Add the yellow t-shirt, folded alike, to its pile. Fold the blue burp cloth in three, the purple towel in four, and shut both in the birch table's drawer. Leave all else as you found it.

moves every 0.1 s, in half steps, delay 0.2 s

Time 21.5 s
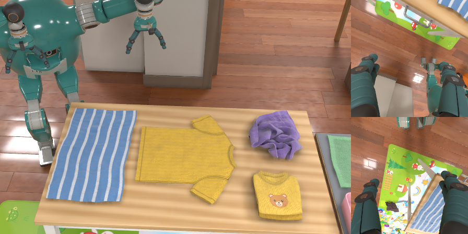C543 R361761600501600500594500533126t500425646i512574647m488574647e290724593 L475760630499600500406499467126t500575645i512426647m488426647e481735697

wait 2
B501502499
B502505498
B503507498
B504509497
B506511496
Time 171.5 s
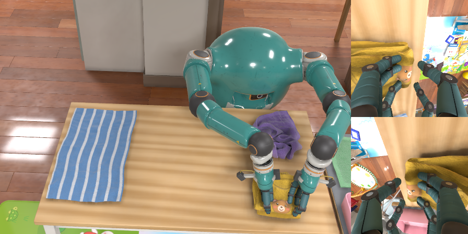C543 R578788460522596482514515598034t500474645i512525647m488525647e527750532 L599790457480597483489481402034t500526646i512475647m488476646e641748533

R501502503t500502500i500498500m500497500 L499502502t500497500i500503500m500502500
R502504507t500505500i500495500m500495500 L500502506t500495500i500505500m500505500
R501504509m500495500 L501502509t500495500i500505500
R501502509t500505500i500495500m500495500 L501502509t500495500i500505500m500504500
R500502506t500505500i500496500m500495500 L502504507t500495500i500505500m500504500
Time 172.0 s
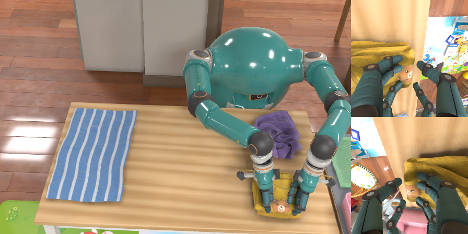C543 R578788461521596482514516598028t500476645i512522646m488522647e526750532 L599790458480597483489481402028t500523645i512478647m488478646e643748532

R500504504t500505500i500496500m500495500 L500504506t500495500i500505500m500504500
R502504505t500505500i500496500m500495500 L500502504t500495500i500505500m500504500
R502502505t500505500i500496500m500495500 L502502505t500495500i500505500m500504500
R500502504t500505500i500496501m500495500 L500502504t500495500i500504500m500504500
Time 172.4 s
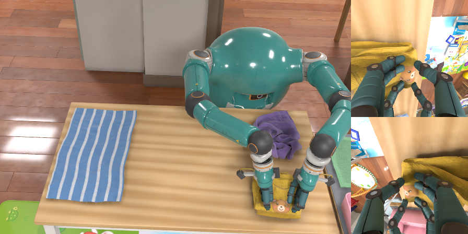C543 R578789462521596482514516598017t500482645i512517646m488517647e524751532 L599790459480597483489481402017t500517645i512484646m488483646e647748532

R500502504t500505500i500496501m500495500 L500502504t500495500i500504500m500504500
Rt500505500i500496501m500495500 Lt500495500i500504500m500504500
Rt500505500i500495500m500495500 Lt500495500i500504500m500504500
Rt500505500i500495500m500494500 Lt500495500i500504500m500504500
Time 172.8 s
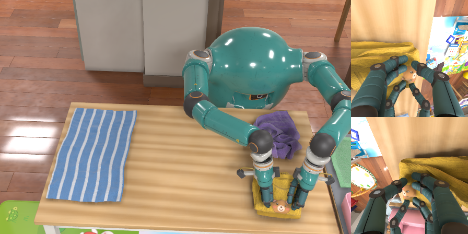C543 R578789463521596482514516598006t500488645i512512647m488511647e523751532 L599791460480597483489481402006t500512645i512489646m488488646e648748533

Rt500505500i500495500m500494500 Lt500495500i500504500m500504500
Rt500505500i500495500m500494500 Lt500495500i500504500m500504500
Rt500505500i500495500m500494500 Lt500495500i500505500m500504500
Rt500505500i500494500 Lt500495500i500505500m500504501
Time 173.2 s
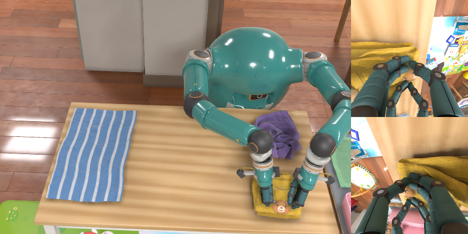C543 R578789463521596482514515598000t500493646i512506647m488505647e523751532 L599791460480597483489481402000t500506646i512493646m488492646e649749533

Rt500513494i500490496m500489495 Li500505500m500504500
Rt500525484i500480489m500479488 Lm500505500
Rt500534475i500472483m500471482 Lt500491495i500507497m500506497
Rm500473483 Lt500478487i500517491m500516492
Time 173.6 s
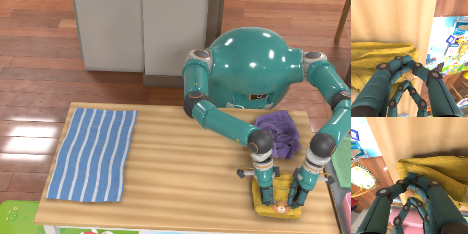C543 R578789463521596482514515598000t500497646i512503647m488502647e523751532 L599791460480597483489481402000t500504647i512496648m488495647e649749533

Rt500528479i500476485 Lt500468477i500525484m500524485
Rt500521483m500482488 Lt500467475i500527483m500526484
Rt500518486i500485490 Lt500470477
Lt500475481i500521487m500521487
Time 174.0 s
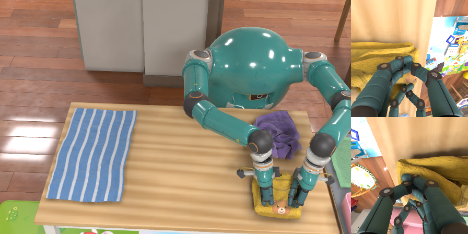C543 R578789463521596482514516598000t500509639i512492641m488491641e523751532 L599791460480597483489481402000t500498644i512500646m488499645e649749533

Rt500516488 Lt500482486i500515491m500515491
Rt500515489 Lt500482486
hold
Lt500484487i500515490
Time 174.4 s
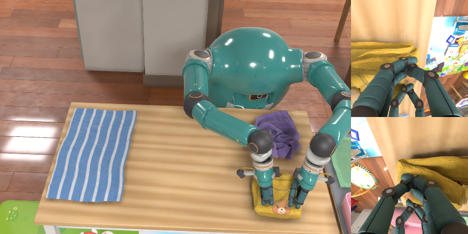C543 R578789463521596482514516598000t500511638i512492641m488491641e523751532 L599791460480597483489481402000t500489639i512507642m488506642e649749533

hold
R500498500 L500498500t500485488
R500490500504500501500t500515488 L500490500503500499500
R500482500506500502500 L500482500504500500500
R501478498506500502500 L498478499504502500500
R501478498506500500500 L498478499504502500500
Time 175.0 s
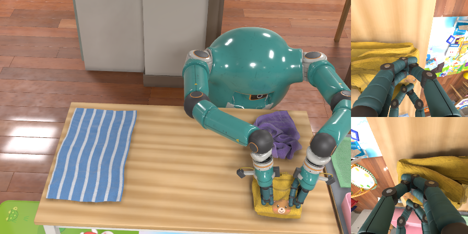C543 R578788463521596483514514598000t500512638i512492641m488491641e524750532 L599790460481597484489482402000t500488638i512508642m488507642e648748533

R502486501t500515487 L499486502502500501500
R500496500502498501500 Lt500485487
Rt500483507i500512505m500513505 Lt500517507i500488505m500490505
R500500500
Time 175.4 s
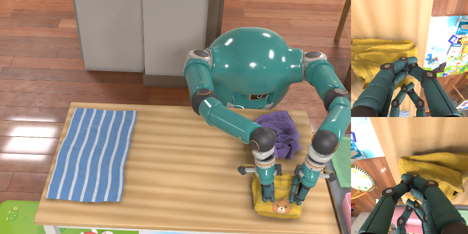C543 R578784463521597487514510598000t500512638i512492641m488491641e529748533 L599786460481597487489484402000t500488639i512508642m488506642e643746533

Lm500490504
Rt500486507
Rt500486507i500509504m500510504
Lt500513506m500491504
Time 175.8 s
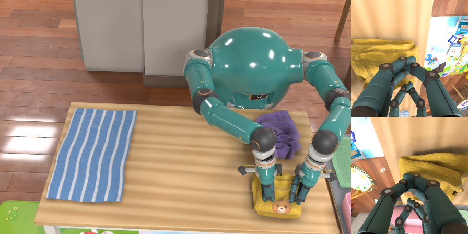C543 R578784463521597487513510599000t500509639i512495643m488494643e530748533 L599786460480597487489484402000t500492639i512505643m488504643e643746533

Ri500510504m500511505 Lt500514505
Li500490504
Rt500485506
Ri500510504 Lt500500496i500486505m500486504
Lt500518504m500486504
Lt500517503i500486504m500487504
Lt500515503
Rt500485506i500511505m500512505 Lt500514502
Lt500515502
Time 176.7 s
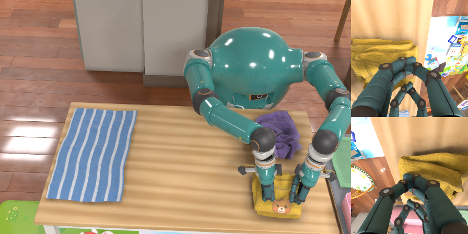C543 R578784463521597487513510599000t500508638i512495643m488494643e530748533 L599786460480597487489484402000t500495636i512506642m488505642e643746533

Lt500515503
Rt500485506i500512505 Lt500516504
Rm500513506 Lt500517505i500485507
Lt500517505
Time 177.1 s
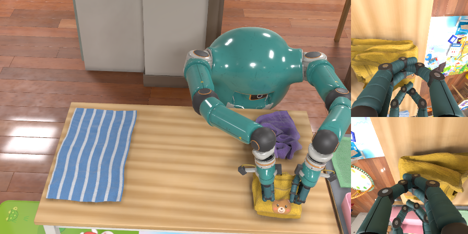C543 R578784463521597487513510599000t500507638i512494643m488494643e530748533 L599786460480597487489484402000t500498634i512507640m488507640e643746533

Ri500513506 Lt500518505
Rt500485506i500513506 Lt500518505i500484507m500484507
Lt500519506
Rt500485505 Lt500519506
Rt500486504i500517506m500517506 Lt500520507
Rt500477504i500517505 Lt500522508
Rt500474507i500516505m500517505 Lt500525509
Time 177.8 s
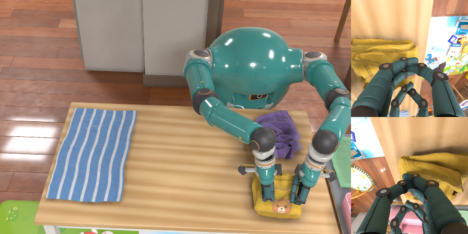C543 R578784463521597487513510599000t500506637i512493643m488492642e530748533 L599786460480597487489484402000t500502633i512509639m488509639e643746533

Rt500473508 Lt500526509
Rt500471509 Lt500526509
Rt500471509i500518507
Rt500471509
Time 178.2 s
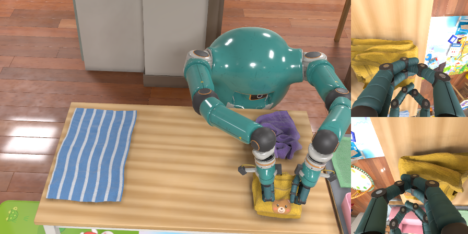C543 R578784463521597487513510599000t500500635i512491640m488491640e530748533 L599786460480597487489484402000t500503633i512510638m488510638e643746533

Rt500471509m500518508
Rt500471509i500518508m500518508
Rt500470509
Rt500470509m500518508
Rt500470509
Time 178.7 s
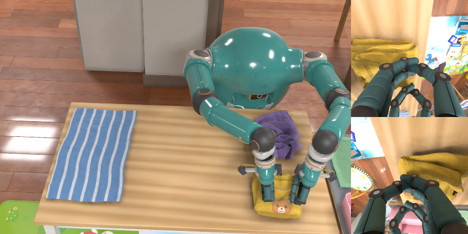C543 R578784463521597487513510599000t500496636i512490639m488490639e530748533 L599786460480597487489484402000t500504634i512510638m488510638e643746533

Rt500470509
Rt500504503i500515503m500515503 Lt500550512i500476509m500475509
R500498500502500501500 L499498497503500499500t500546512i500475509
R501498498504500500500t500516500 L499498497504500500500t500543509i500476508m500476508
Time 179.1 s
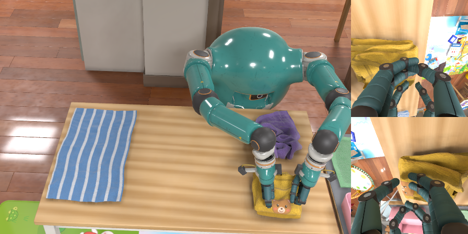C543 R578784463521597487513510599021t500468645i512506647m488506646e530748533 L599786460480597487489484402000t500504634i512510638m488510638e643746533

R501498498504500500500 L498498499504500500500t500517500i500490502
R501498498504500501500 L501498498m500497500
R499498497504500501500i500501500 L501498498503500499500t500502500i500499500m500499500
R499498497504500500500 L503498499504500500500t500495500i500501500m500501500
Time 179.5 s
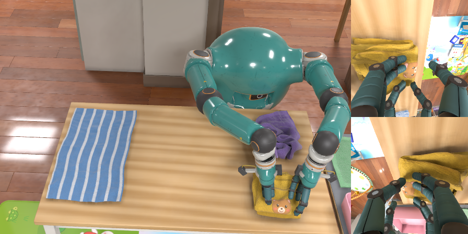C543 R578784463521597490513507599012t500484646i512514647m488514647e533747533 L599785460481598489489487402050t500552646i512485647m488485647e639746533

R499498497504500500500 Lt500489500
R501498498504500500500 L499500502502502501500t500486500
R502500501 L502500501502500501500t500487500
Re519498505 Lt500488500
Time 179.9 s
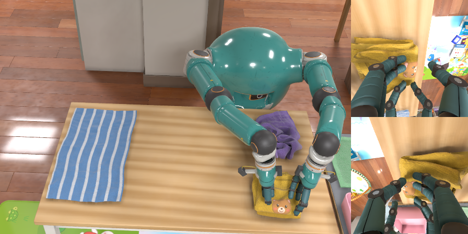C543 R578783462521598493513504599012t500485646i512514647m488514647e541747534 L599785460481598491488489401044t500547646i512485647m488486647e633746534

Lt500488500
Lt500488500
Lt500487500
Lt500487500
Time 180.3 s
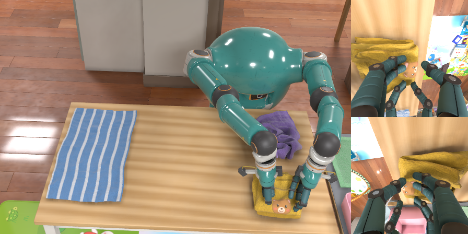C543 R578783463521598494513503599012t500485646i512514647m488514647e547746536 L599785460480598492488490401029t500532646i512486647m488486647e630746534

Lt500502500
Lt500515499i500501499m500501499
hold
Lt500511500
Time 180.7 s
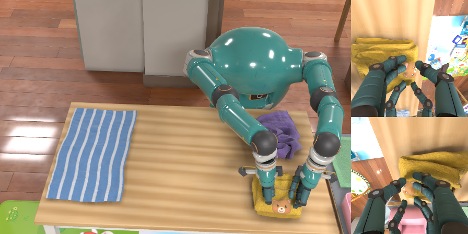C543 R578783463521598494513503599012t500485646i512514647m488514647e547746536 L599785460480598492488490401020t500523646i512486647m488486647e631746534

Lt500504500
hold
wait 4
Rt500485500
Rt500479500
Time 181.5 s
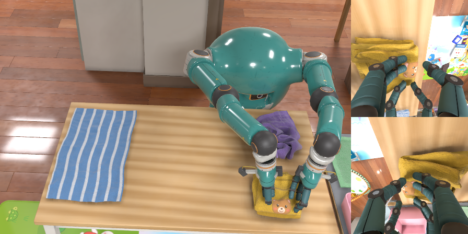C543 R578783463521598494513503599012t500485646i512514647m488514647e547746536 L599785460480598492489490401033t500537646i512487646m488487646e631746534

Rt500480500
hold
hold
hold
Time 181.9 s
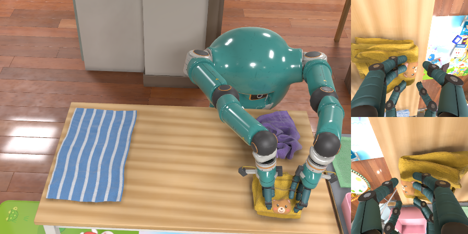C543 R578783463521598494513503599031t500466646i512514647m488514647e547746536 L599785460480598492489490401033t500537646i512487646m488487646e631746534

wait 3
R499508502501500503500e484506496 L499508502
R499516504e471510491 L499516502501500498500
R497522501501500503500e472512489 L499520502
R499522502501500503500e479512494 L499520504501500498500
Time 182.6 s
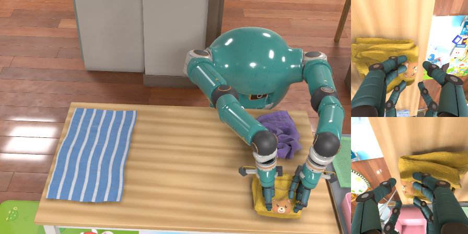C543 R578784463520598494513503599034t500463646i512514647m488514647e546746535 L599786460481598492488490401033t500537646i512487646m488487646e632746534

R499520502501500503500e485508494 L501520503
R499518502501500503500 L499520502503500499500
R499512502
hold
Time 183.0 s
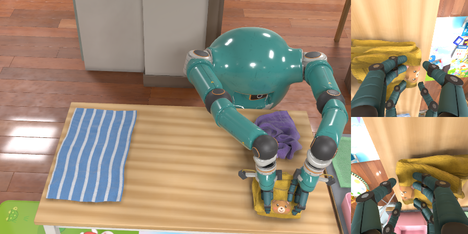C543 R578788463518598495513503599034t500463646i512514647m488514647e541749534 L599790461482598492488490401033t500537646i512487646m488487646e637748533

hold
hold
hold
hold
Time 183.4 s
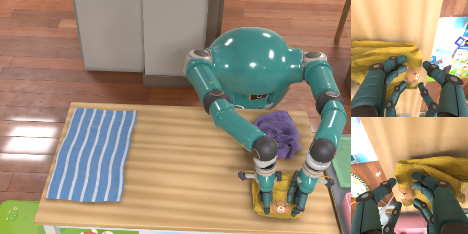C543 R578790463517598495513502599034t500463646i512514647m488514647e540749533 L599791461482598494488491401033t500537646i512487646m488487646e636749533

R500502500
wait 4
R501502498 L500502500
hold
R500502500
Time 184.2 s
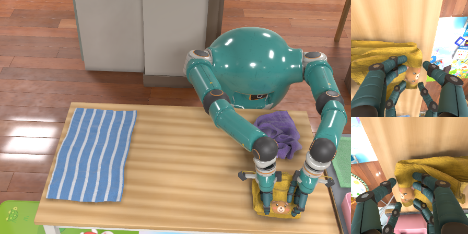C543 R578790463517598495513502599034t500463646i512514647m488514647e539749533 L599791461482598494488491401033t500537646i512487646m488487646e636749533

hold
hold
hold
hold
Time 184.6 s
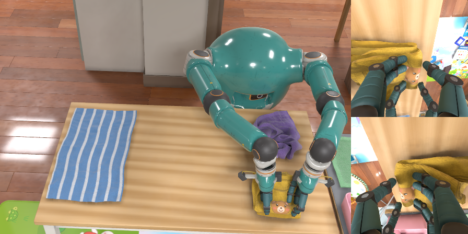C543 R578790463517598495513502599034t500463646i512514646m488514647e539750533 L599792461482598494488491401033t500537646i512487646m488487646e636749533

R500502500 L501502498
hold
hold
R501502498
hold
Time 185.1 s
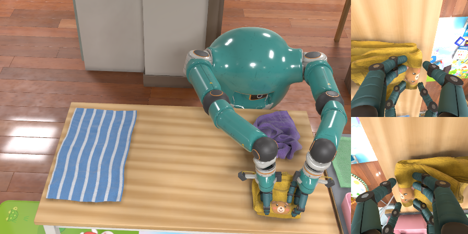C543 R578790463517598495513502599034t500463646i512514646m488514647e539750533 L599792461482598494488491401033t500537646i512487646m488487646e636749533

hold
hold
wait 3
R500502504t500505500i500495500m500495500 L500502504t500495500i500503501m500503501
R500504506502500501500 L502504507
